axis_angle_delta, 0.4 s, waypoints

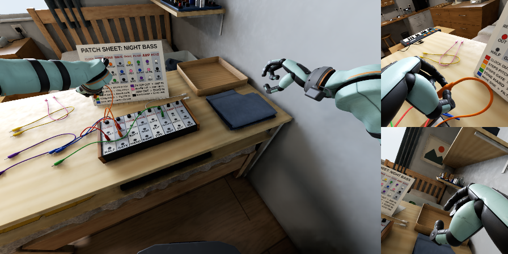R 546 -239 1097, 44 52 -73, 84 6 55, 13, tips 14 22 91, 14 57 91, 5 37 62. L 683 362 966, 52 3 -85, 4 -100 -1, 1, tips 13 -29 90, 16 -47 92, 6 -38 52. Base. Head -3 38. Camera 174 -4 1318, 67 -4 -74, -5 -100 1

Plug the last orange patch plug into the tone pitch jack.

right position: 0.0 0.0 0.0; gripper: 1.3; thumb: 0.0 0.0 -0.1; index: 0.0 0.0 0.0; middle: 0.0 0.0 0.0
left position: -3.9 -6.8 -0.2; rotation: 0.12 -0.52 0.85 26.4; gripper: 0.0; thumb: 0.4 -1.8 -1.1; index: 0.4 1.8 -1.3; middle: 0.0 0.0 0.0
base: 0.0 0.0 0.0
head: 0.1 0.0
